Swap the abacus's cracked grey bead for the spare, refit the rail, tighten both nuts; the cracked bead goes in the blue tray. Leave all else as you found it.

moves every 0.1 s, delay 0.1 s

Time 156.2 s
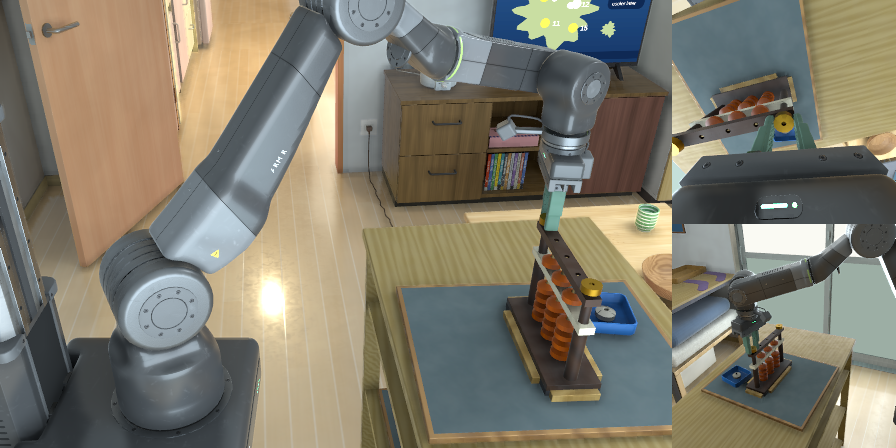C530 R586636482500600500531500595027e503542455

R497499499500554500500
R497499499501553500500
R498499499501553500500
R498499500501553500500
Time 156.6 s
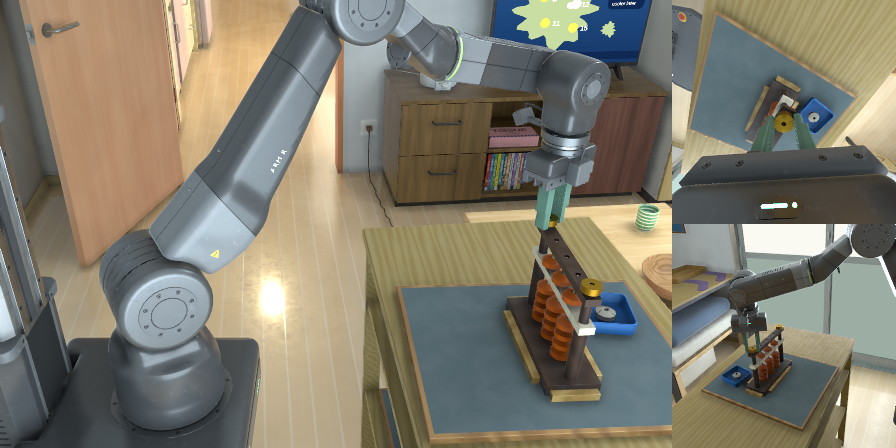C530 R585636482500600500591500541027e503542455

R498499500500553500500
R498499500500554500500
R498499500500554500500
R498499500500553500500
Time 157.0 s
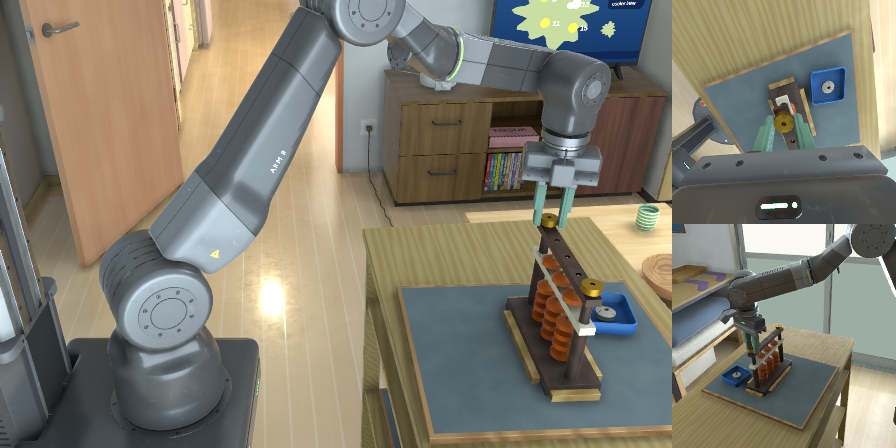C530 R585636482500600500592500461027e503542455

R499499500500541500511
R499499500500519500500
hold
R499499499500500500500
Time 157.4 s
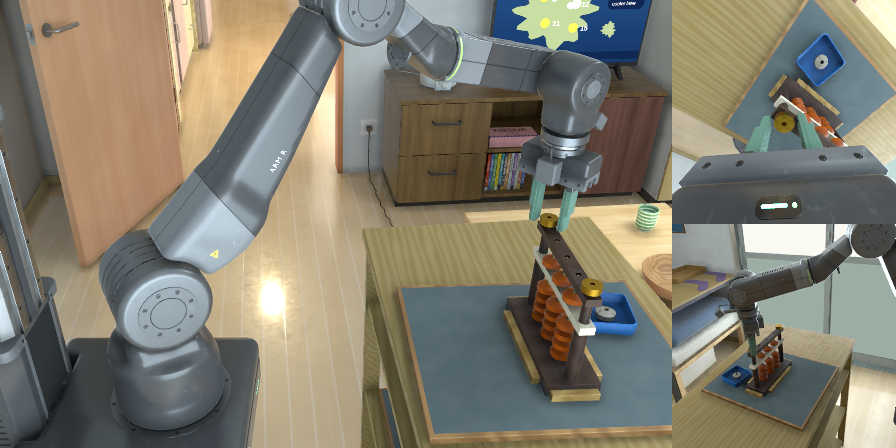C530 R585636482500600500572500430038e503542455

R499499498500488500500
R499499498500466500500
R499499499500451500500
R499499499501447500500
